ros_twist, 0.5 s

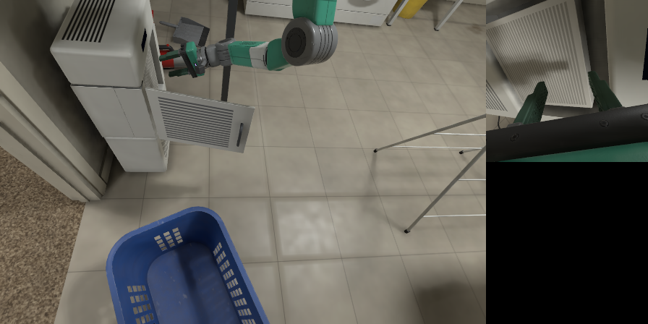R 344 -29 511, 94 0 -34, 34 0 94, 60. Base. Camera 198 710 1128, -14 -49 -86, -99 6 13

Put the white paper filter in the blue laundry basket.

twist: {linear: {x: 0.117, y: 0.003, z: -0.017}, angular: {x: 0.00, y: 0.00, z: 0.00}}
gripper: {position: 0.060}
cmd_vel: {linear: {x: 0.000, y: 0.000}, angular: {z: 0.000}}
